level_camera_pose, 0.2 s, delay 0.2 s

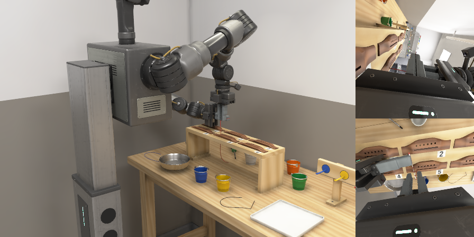R 195 472 1710, 0 100 0, 67 0 -74, 14. L 218 483 1745, 67 0 -74, 0 -100 0, 0. Base. Camera 726, -1 27 96, 100 2 0
R549618677500600500567500426014 L555621686567500426500400500000 B500500500

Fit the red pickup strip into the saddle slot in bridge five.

R549618677500600500568500427009
